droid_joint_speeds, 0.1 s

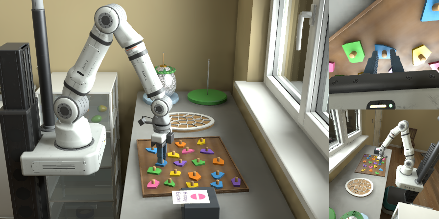R joints 16 22 133 0 25 6, 423 -103 35, 0 0 -100, 37 93 0, 25. Torso joints 409. Camera 407 -1610 809, 2 94 -35, 100 -2 0

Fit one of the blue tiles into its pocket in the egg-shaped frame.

[0.00, 0.01, 0.01, 0.00, -0.02, 0.00, 0.77, 0.000]
